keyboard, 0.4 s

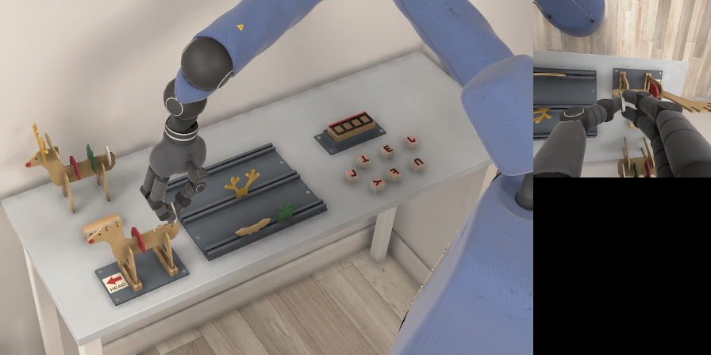R -118 1264 1190, -11 99 -8, -84 -13 -52, 0, tips 0 -11 176, 15 9 178, -15 10 178. Camera 1416, 4 70 71, 100 -5 0

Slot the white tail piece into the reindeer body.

> f2 w1 i1 e2
